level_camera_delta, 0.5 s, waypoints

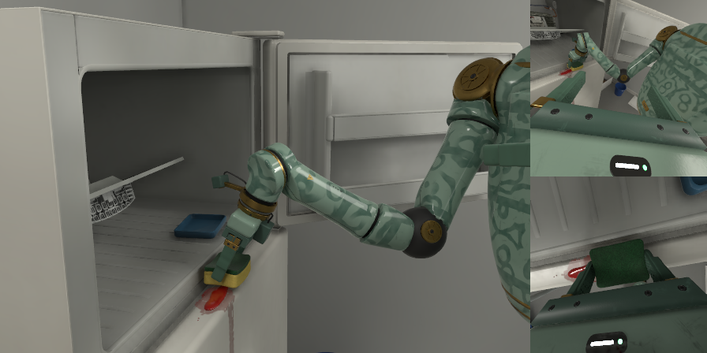R -72 369 897, -41 90 12, 27 -1 96, 81. L 285 88 510, -21 19 96, 97 -4 23, 110. Camera 365, 0 22 98, 100 0 0

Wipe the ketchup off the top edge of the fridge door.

R484503446501500500499 L500500500
